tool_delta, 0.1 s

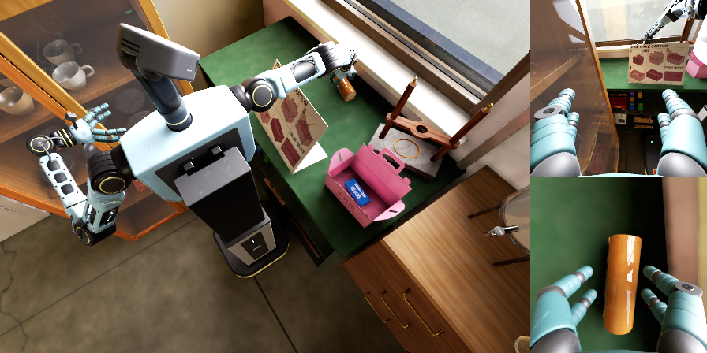R 312 996 1001, 12 94 33, 88 -25 40, 66, tips 19 -42 131, 19 40 131, -19 41 131, -19 -40 131. L -598 701 567, 71 32 63, 63 11 -77, 112, tips 19 66 131, 19 -66 131, -19 -66 131, -19 66 131. Base. Camera 1065, -7 90 43, 100 8 0

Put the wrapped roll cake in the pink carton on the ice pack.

R486506516491512506498t500501500i500501500m500501500r500499500 L500499500500500500500 B500500500
